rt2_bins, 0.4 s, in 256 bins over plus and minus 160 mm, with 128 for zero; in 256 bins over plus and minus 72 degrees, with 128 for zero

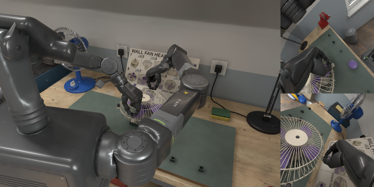R 612 -185 155, -2 0 -100, 21 98 0, 1, tips 15 36 124, 16 60 127, 7 44 66, -10 42 59, -21 41 53. L 370 -129 166, 0 1 -100, 23 97 1, 2, tips 16 -35 123, 16 -60 124, 6 -45 63, -10 -43 56, -22 -42 50. Base. Camera -286 -301 714, 82 17 -55, 20 -98 -1

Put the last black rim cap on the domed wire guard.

0 128 129 128 128 128 128 255 129 128 128 128 128 128 128 128 128 128 128 128 128 128 128 127 126 121 128 128 129 255 128 128 128 128 128 128 128 128 128 128 128 128 128 128 128 128 128 128
